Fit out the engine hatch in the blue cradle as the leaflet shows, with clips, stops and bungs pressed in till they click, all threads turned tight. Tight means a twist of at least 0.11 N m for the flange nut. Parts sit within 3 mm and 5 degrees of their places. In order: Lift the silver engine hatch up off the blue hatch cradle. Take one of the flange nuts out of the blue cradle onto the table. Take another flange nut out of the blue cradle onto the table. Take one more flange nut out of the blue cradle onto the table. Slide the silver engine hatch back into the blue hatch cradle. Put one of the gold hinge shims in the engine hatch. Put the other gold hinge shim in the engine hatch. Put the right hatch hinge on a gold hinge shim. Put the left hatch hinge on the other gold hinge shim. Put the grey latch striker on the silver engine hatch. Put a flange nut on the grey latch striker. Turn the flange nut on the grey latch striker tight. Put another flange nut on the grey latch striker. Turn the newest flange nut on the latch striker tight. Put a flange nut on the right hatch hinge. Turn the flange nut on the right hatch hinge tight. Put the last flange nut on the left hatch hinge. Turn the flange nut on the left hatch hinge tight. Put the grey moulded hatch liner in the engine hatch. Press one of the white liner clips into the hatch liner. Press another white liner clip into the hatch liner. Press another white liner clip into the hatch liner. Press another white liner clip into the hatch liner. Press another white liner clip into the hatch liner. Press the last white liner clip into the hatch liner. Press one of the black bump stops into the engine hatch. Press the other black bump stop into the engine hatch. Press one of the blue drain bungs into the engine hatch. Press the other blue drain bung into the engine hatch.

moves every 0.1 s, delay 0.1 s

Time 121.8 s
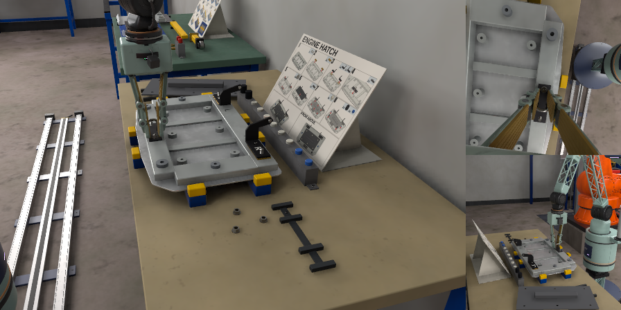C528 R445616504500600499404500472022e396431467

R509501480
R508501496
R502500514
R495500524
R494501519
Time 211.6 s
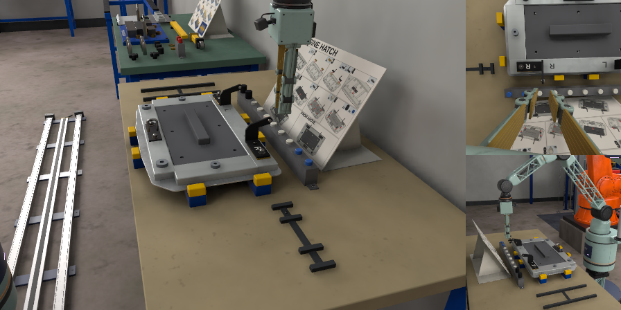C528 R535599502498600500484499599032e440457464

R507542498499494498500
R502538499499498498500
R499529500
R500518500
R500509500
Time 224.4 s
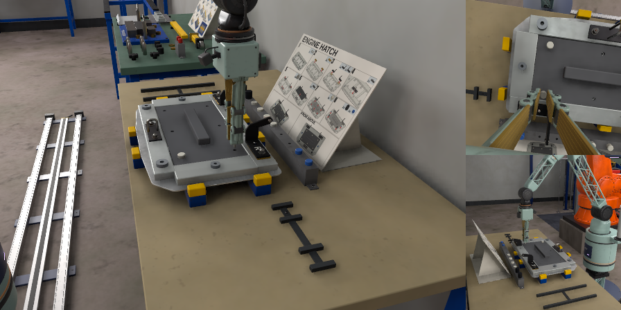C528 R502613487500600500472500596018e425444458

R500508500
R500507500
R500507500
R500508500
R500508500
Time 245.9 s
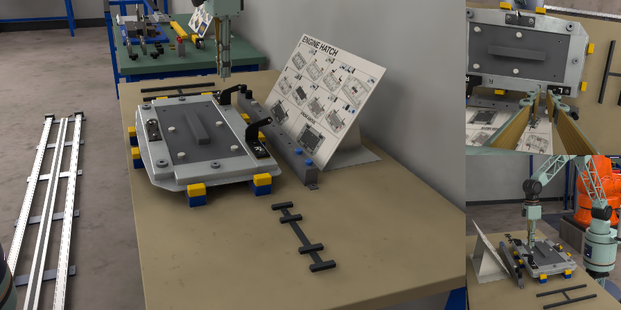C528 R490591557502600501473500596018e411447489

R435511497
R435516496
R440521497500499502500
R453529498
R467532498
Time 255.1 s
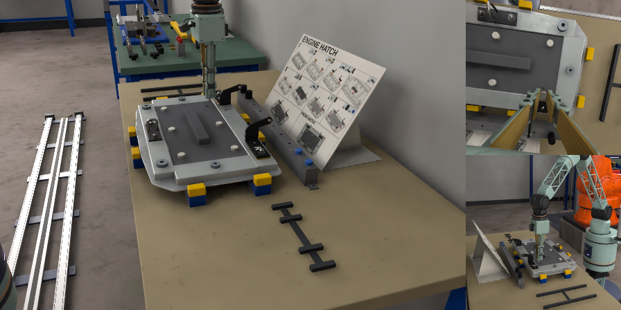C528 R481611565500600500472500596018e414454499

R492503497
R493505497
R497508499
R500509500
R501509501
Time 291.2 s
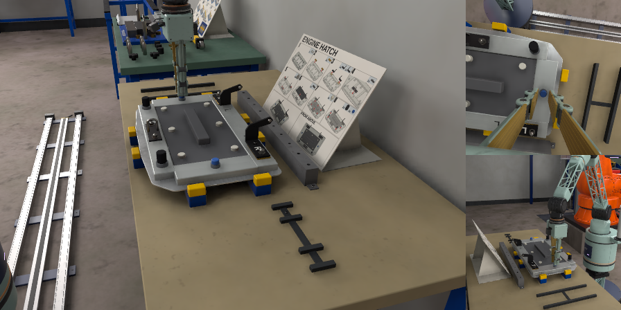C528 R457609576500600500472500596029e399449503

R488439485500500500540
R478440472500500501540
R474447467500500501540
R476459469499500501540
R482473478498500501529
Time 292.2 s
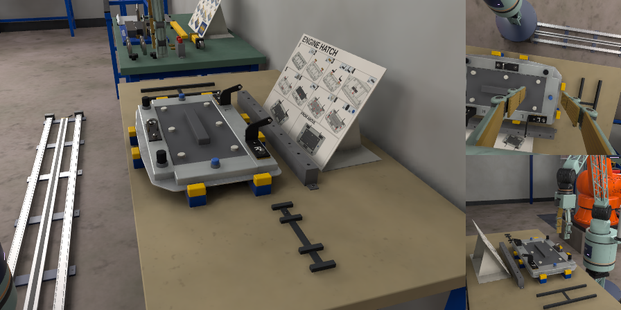C528 R445575561501600501472500596100e381430480

hold
hold
hold
hold
hold
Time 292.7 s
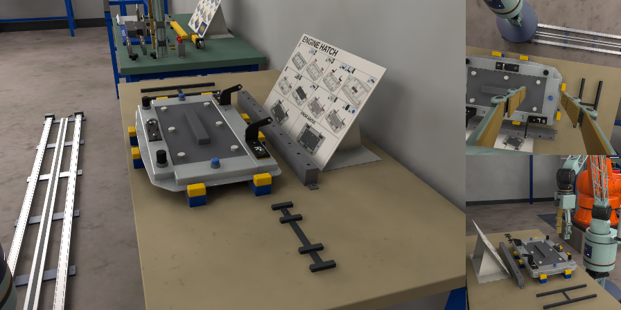C528 R445575561500600500472500596100e381430480

hold
hold
hold
hold
hold
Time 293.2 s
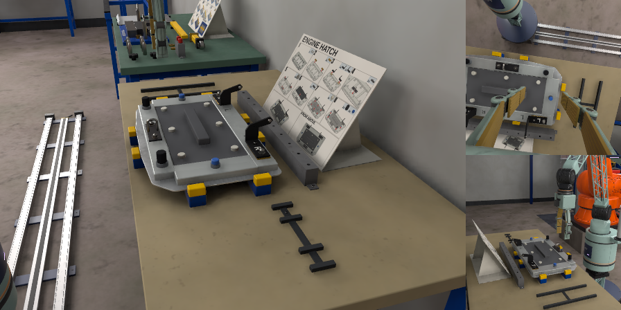C528 R445575561500600500472500596100e381430480

done
